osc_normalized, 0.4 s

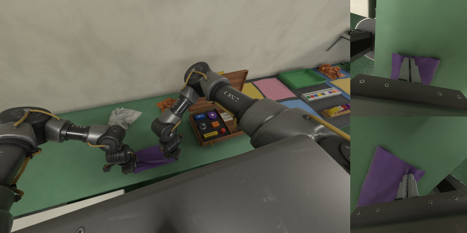R 311 -56 25, 0 0 -100, -72 -70 0, 2. L 322 156 22, 0 0 -100, 100 -1 0, 2. Base. Camera 119 -21 708, 54 -17 -83, -29 -96 0

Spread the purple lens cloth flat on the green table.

[-0.008, -0.006, -0.017, 0.000, 0.000, 0.000, 0.57, -0.013, -0.002, -0.013, 0.000, 0.000, 0.000, 0.56, 0.000, 0.000, 0.000]
